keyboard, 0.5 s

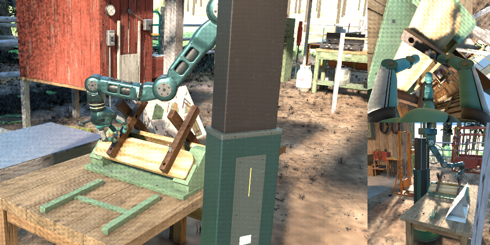R -253 479 1683, 39 71 58, 32 -70 63, 45, tips 0 -31 153, 26 15 152, -27 15 152. Base. Camera 641, 1 25 97, 100 -4 0

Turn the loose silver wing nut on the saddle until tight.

> d24 f13 s18
